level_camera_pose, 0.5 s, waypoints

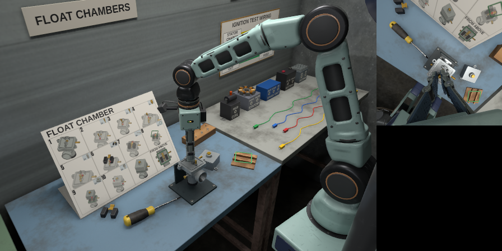R -9 566 756, 0 100 0, -8 0 100, 10. Base. Camera 719, -1 52 86, 100 3 0
R498642439500600500492500600010 B500500500

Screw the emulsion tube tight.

R499642441500600500583500556000
